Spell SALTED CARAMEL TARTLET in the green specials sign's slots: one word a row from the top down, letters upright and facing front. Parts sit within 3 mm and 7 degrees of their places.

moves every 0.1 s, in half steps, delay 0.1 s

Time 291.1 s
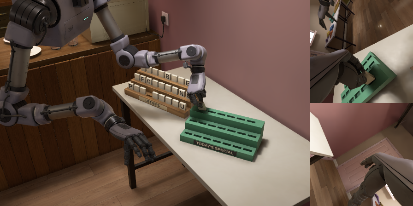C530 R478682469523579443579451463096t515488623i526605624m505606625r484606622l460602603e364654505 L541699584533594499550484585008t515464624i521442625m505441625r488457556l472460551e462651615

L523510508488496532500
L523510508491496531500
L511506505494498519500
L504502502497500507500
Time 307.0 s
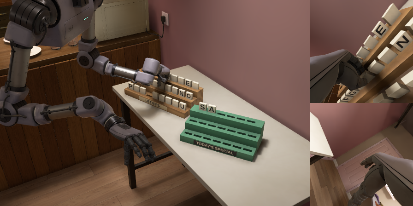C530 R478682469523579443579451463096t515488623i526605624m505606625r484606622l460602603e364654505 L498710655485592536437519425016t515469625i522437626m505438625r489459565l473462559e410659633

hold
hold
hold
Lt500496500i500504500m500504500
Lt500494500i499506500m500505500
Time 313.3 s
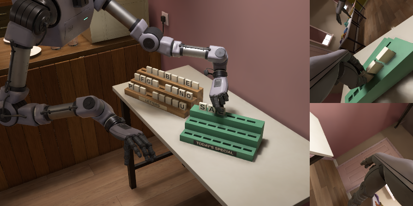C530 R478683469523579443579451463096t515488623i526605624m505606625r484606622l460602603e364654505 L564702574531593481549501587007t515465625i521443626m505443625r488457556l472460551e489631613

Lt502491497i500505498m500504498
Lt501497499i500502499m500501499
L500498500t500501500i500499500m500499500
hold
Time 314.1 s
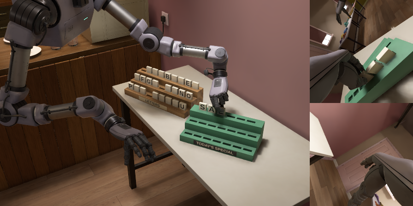C530 R478682469523579443579451463096t515488623i526605624m505606625r484606622l460602603e364654505 L564701574531593481549501587012t515468625i521441626m505441625r488457556l472460551e488631613

Lt500502500i500496500m500498500r500501503l500501502
Lt500499500m500499500r500501505l501502505
Lr500501505l501503506
L497490503499494502500r500501505l500501505
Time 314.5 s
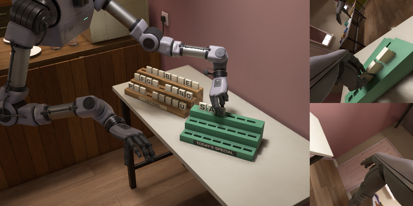C530 R478682469523579443579451463096t515488623i526605624m505606625r484606622l460602603e364654505 L564701574531593481549501587017t515470625i522437626m505438625r488458560l473462554e488631613

L490480509498488504500r500501505l500500503
L478470521497476507500i500501500r500501504l500500502
L467464532493464510500
L452470547492446514500l500500501
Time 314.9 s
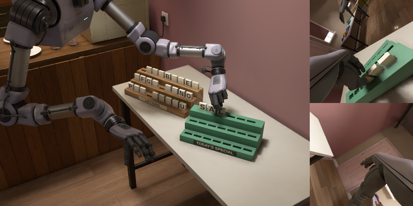C530 R478682468523579443579451463096t515488623i526605624m505606625r484606622l460602603e364654505 L561697577530594484538504592016t515469625i522437626m505438625r489460565l473462559e478642618

L438484558488434517500
L428494567488422519500
L422498571488414519500
L418500574490408518500
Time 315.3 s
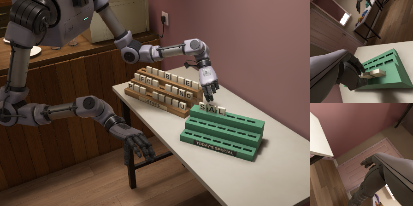C530 R478682469523579443579451463096t515488623i526605624m505606625r484606622l460602603e364654505 L548693590525596490490512599016t515469625i522438626m505438625r489460566l473462559e454655632

L418502576491408516500
L423500574492410514500
L423500574495408511500
L421500573498408510500
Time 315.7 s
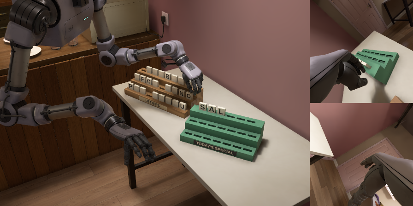C530 R478682469523579443579451463096t515488623i526605624m505606625r484606622l460602603e364654505 L531693605517598498431514572016t515469625i522438626m505438625r489460566l473462559e426660638

L421502573499406508500
L420502575502406505500
L422504575505408504500
L423518574506408502500
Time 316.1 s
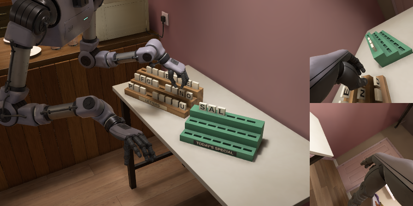C530 R478682469523579443579451463096t515488623i526605624m505606625r484606622l460602603e364654505 L515693621511599506402510515016t515469625i522438626m505438625r489460566l473462559e405658631

L423534574507408499500
L422552571510410498500
L428562567510416498500
L442564554510430498500
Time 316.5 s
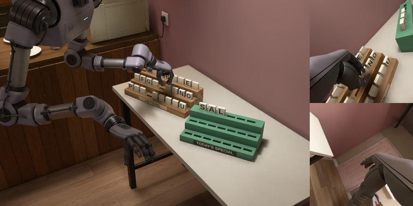C530 R477682469523579443579451463096t515488623i526605624m505606625r484606622l460602603e364654505 L499700636504599515412511454016t515469625i522438626m505438625r489460566l473462559e394654627

L455560544510444498500
L470548529508460497500
L481536520505474498500
L489522511
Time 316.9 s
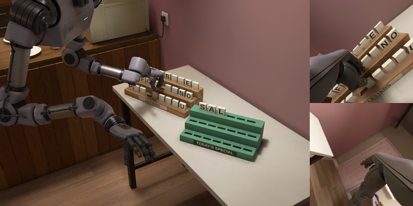C530 R478682469523579443579451463096t515488623i526605624m505606625r484606622l460602603e364654505 L490711644500598521435516426016t515469625i522438626m505438625r489460566l473462559e394655628

L493512506
hold
hold
hold
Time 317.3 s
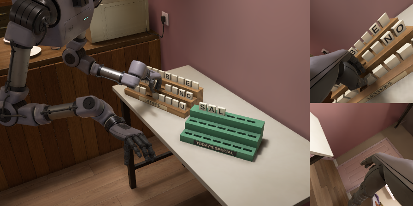C530 R478682469523579443579451463096t515488623i526605624m505606625r484606622l460602603e364654505 L489713645500598521436516425016t515469625i522438626m505438625r489460566l473462559e394654629

L500512500
L500524500
L500528500
L500524500
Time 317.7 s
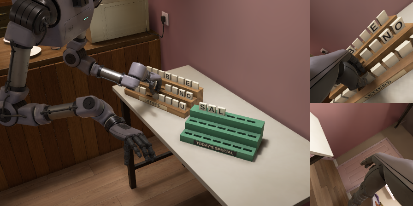C530 R478682469523579443579451463096t515488623i526605624m505606625r484606622l460602603e364654505 L489717645500598521436516425016t515469625i522438626m505438625r489460566l473462559e395655629

hold
L500506500
Li500500499
hold
Lt500497500i500503500m500501501
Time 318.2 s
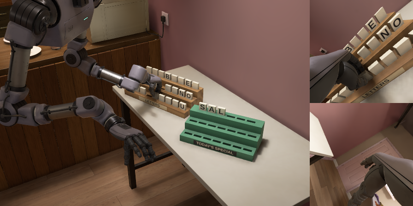C530 R478682469523579443579451463096t515488623i526605624m505606625r484606622l460602603e364654505 L489719645500598521436516425016t515469625i522438625m505438625r489460566l473462559e395655629

Lt500494499i500504500m500504500
Lt500494500i500505500m500505500
Lt500495500i499505500m500506500
Lt500497499i500501499m500501499
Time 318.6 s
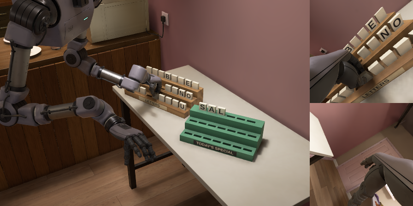C530 R478682469523579443579451463096t515488623i526605624m505606625r484606622l460602603e364654505 L489719645500598521436516425009t515465625i521442626m505441626r489460566l473462559e395655629

Lt501493497i500503498m500502498r500500499l500500499
L498498499t502489496i500504498m500504497r500500497l500500497
L500488500
L500474500t501490497i500505499r500500497l500500498
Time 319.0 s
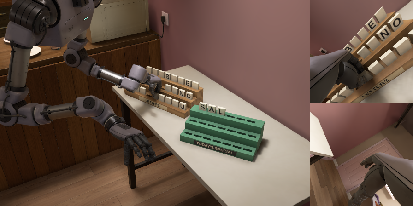C530 R478682469523579443579451463096t515488623i526605624m505606625r484606622l460602603e364654505 L489718645500598521436516425008t515464624i521441625m505441625r489460563l473462557e395655629

L504452500500502500500r500500497l500500498
L508434497500506500500l500500498
L520418493499516502500r500500497l500500498
L531412489499526502500
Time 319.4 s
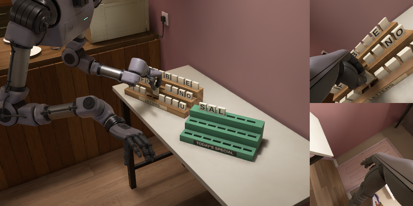C530 R478682469523579443579451463096t515488623i526605624m505606625r484606622l460602603e364654505 L491706644500598521432516428008t515464624i521441625m505441625r489460560l473462554e393654628

L546410483498538504500r500499497l500499498
L558410477498550504500
L570420469500564504500
L576434461500576504500r500499499l500499498
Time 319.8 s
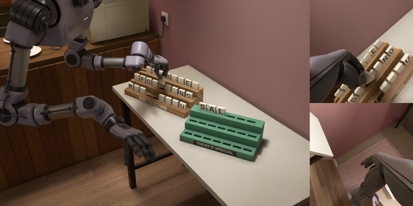C530 R478682469523579443579451463096t515488623i526605624m505606625r484606622l460602603e364654505 L502688640504598519412513455008t515464624i521441625m505441625r488459557l473461553e398656629

L580458451503582503500
L576476445503586503500
L570490438506588502500
L565498434507588503500
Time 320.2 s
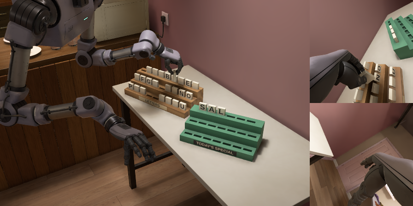C530 R478682469523579443579451463096t515488623i526605624m505606625r484606622l460602603e364654505 L518682629513598517401511513008t515464624i521441625m505441625r488458556l472460551e412659636

L559502427510588502500
L555502421510588502500
L547502416512588503500
L540502413513588501500
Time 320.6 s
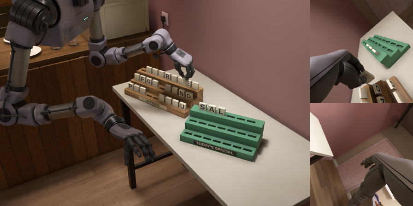C530 R478682469523579443579451463096t515488623i526605624m505606625r484606622l460602603e364654505 L530682613521597515428505569008t515464624i521441625m505441625r488458556l472460551e428660636

L532502409515586500500
L526504409515582500500
L519502415514570502500
L513502429513558501500
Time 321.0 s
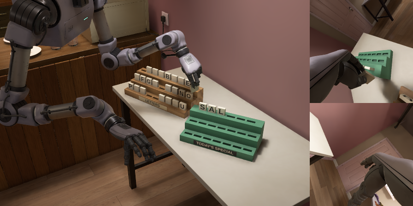C530 R478682469523579443579450463096t515488623i526605624m505606625r484606622l460602603e364654505 L536682595529595511475496597008t515464624i521441625m505441625r488458556l472460551e443658623

L506502450509540499500
L502502470507524499500
L502500486
L500500496500504500500
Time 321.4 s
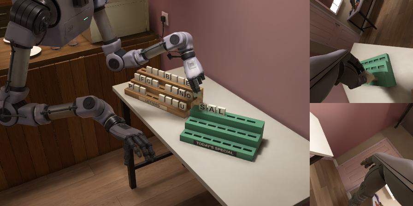C530 R478682469523579443579451463096t515488623i526605624m505606625r484606622l460602603e364654505 L537682587531594510496491599008t515464624i521441625m505441625r488458556l472460551e448656615

L500500500
hold
hold
B505507493
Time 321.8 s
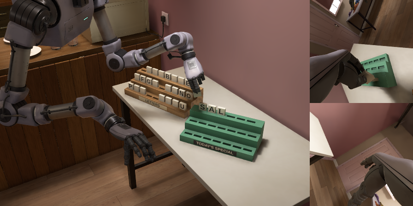C530 R478682469523579443579451463096t515488623i526605624m505606625r484606622l460602603e364654505 L537682587531594509496491600008t515464624i521441625m505441625r488458556l472460551e448657615

B515518482
B526531469
B534539460
B538543455
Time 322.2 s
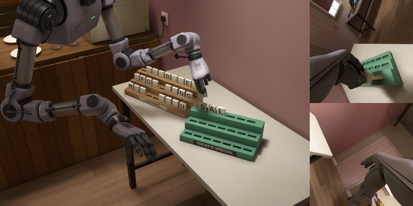C530 R481682470519579442576451457096t515488623i526605624m505606625r484606622l460602603e370654515 L548682584532594507504491600008t515464624i521441625m505441625r488458556l472460551e463657619

L502498501 B536541458
B530535464
Li500506498m500503499r500499499l500499500 B520524476
B509510489
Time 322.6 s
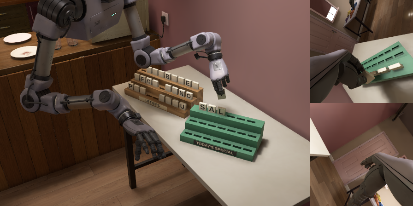C530 R487682473513579440571450450096t515488623i526605624m505606625r484606622l460602603e380654529 L566681579533594504514491599008t515464624i521441625m505441625r488458556l472460551e483656623

hold
hold
hold
hold
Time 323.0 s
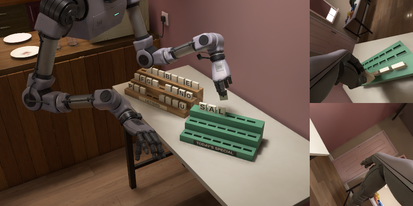C530 R486682472512579440571451449096t515488623i526605624m505606625r484606622l460602603e381654529 L565682578533594504514491599008t515464624i521442625m505441625r488457555l472460551e483657622

hold
hold
L502500494503506499500
L507500488503512499500
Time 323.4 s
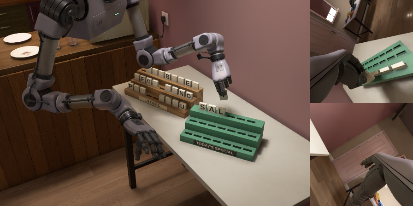C530 R486683473512579440571451449096t515488623i526605624m505606625r484606622l460602603e381654529 L565682578533594504516491598008t515464624i521442625m505441625r488457555l472460551e484656622

L513502475507524499500
L518508468510536498500
L522520459513542495500
L524536460513542495500
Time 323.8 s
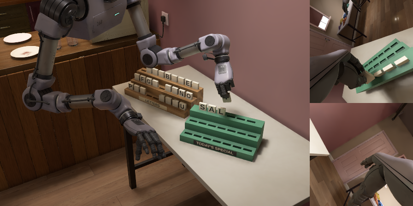C530 R486682473512579440571451449096t515488623i526605624m505606625r484606622l460602603e381654529 L569684572535593502537484592008t515464624i521442625m505441625r488457555l472460551e491653616

L515546470511532496500
L509546484507518499500
L502540494503508499500
L502530496
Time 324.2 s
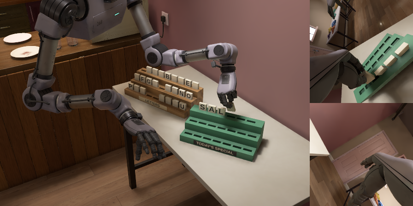C530 R486682473512579440571451449096t515488623i526605624m505606625r484606622l460602603e381654529 L571693568537593501551479584008t515464624i521442625m505441625r488457555l472460551e494650611

L501520498
L500512500500500500500
hold
hold
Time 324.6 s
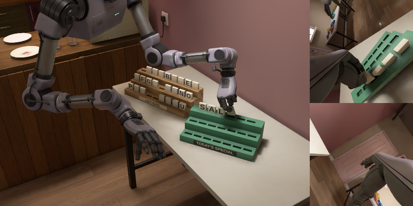C530 R486682473512579440571451449096t515488623i526605624m505606625r484606622l460602603e381654529 L572696567537593501551479583008t515464624i521442625m505441625r488457555l472460551e494650612

hold
L501506503497498501500
L501514503
L497514501497498501500
L494506499
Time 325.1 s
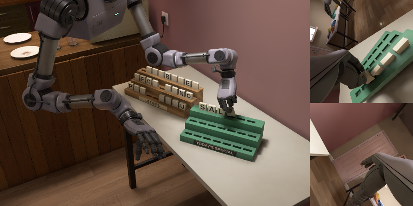C530 R486682473512579440571451449096t515488623i526605624m505606625r484606622l460602603e381654529 L571698568537593500550480584008t515464624i521442625m505441625r488457555l472460551e494651613

L496502500498500504500
L499504502497500507500
L508506506492498518500
L516510509488496528500
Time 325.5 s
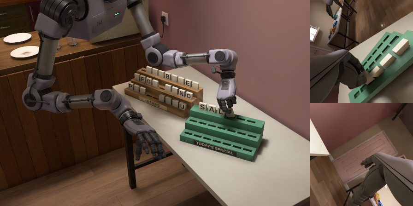C530 R486682472512579440571451449096t515488623i526605624m505606625r484606622l460602603e381654529 L571699568531595498551486585008t515464624i521442625m505441625r488457555l472460551e497650614

L524512510488494532500
L523512508491496531500
L514506504493498521500
hold
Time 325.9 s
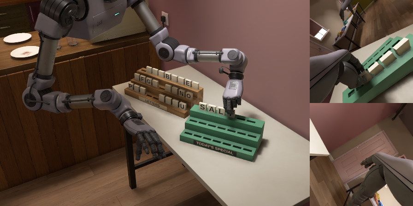C530 R486682473512579440571451449096t515488623i526605624m505606625r484606622l460602603e381654529 L574701569511599492549501587008t515464624i521442625m505441625r488457555l472460551e509645618

hold
hold
Lt501493498i500505498m500503499
Lt500498500i500502500m500501500
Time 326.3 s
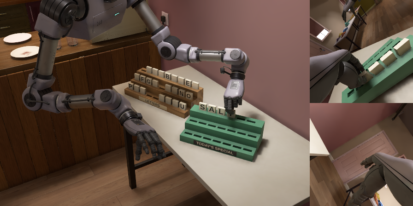C530 R486682473512579440571451449096t515488623i526605624m505606625r484606622l460602603e381654529 L574701569511599491549502587008t515464624i521442625m505441625r488457555l472460551e509644618

Lt500501500i500499500m500499500
hold
Li500499500m500499500
Lt500501500i500499500m500499500
Lt500502500i500497500m500497500
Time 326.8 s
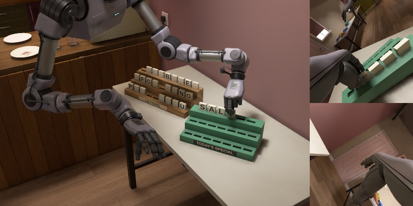C530 R486682473512579440571451449096t515488623i526605624m505606625r484606622l460602603e381654529 L574701569511599491549502587011t515466624i522440626m505440625r488457555l472460551e509644618

Lm500498500
Lt500502500r500501503l500501502
Lr500503506l501502505
L498498499r500502507l501502506
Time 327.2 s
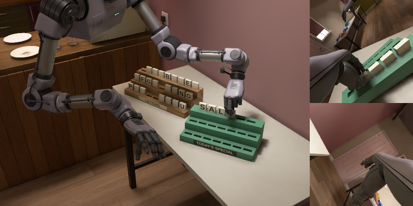C530 R486682473512579440571451449096t515488623i526605624m505606625r484606622l460602603e381654529 L574701569511599491549502587016t514468624i522437625m505438625r488458557l472460552e509644618

L497490501r500501506l500501505
L496478505r500500504l500501504
L490466519r500500503
L479460539503502499500
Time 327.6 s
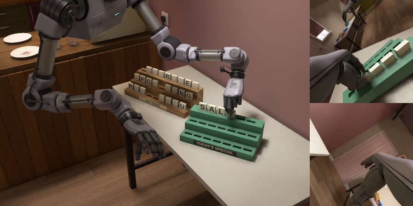C530 R486682472512579440571451449096t515488623i526605624m505606625r484606622l460602603e381654529 L574698570511599491549502587016t514469624i522437625m505438625r489460565l473462559e508646620

L465468568503506499500
L453476589503506499500
L441490607502508501500
L434498618502508501500
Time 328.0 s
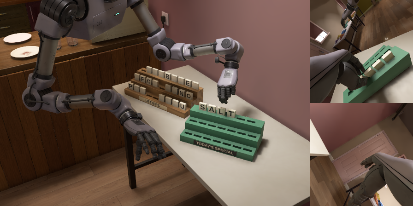C530 R486682473512579440571451449096t515488623i526605624m505606625r484606622l460602603e381654529 L566691584512599493552500585016t514469624i522437625m505438625r489459566l473463559e499652635

L431502627503510499500
L428502632503510499500
L430502629503508499500
L431502625503508499500
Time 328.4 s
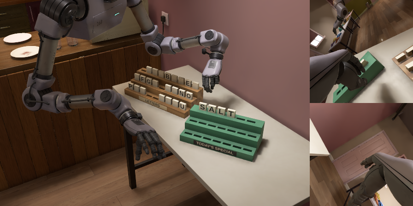C530 R486683473512579440571451449096t515488623i526605624m505606625r484606622l460602603e381654529 L552691610513599493558498582016t514469624i522437625m505438625r489459566l473463559e489651668

L431502627503508499500
L436502620502508501500
L447508599502508501500
L460516574502506501500
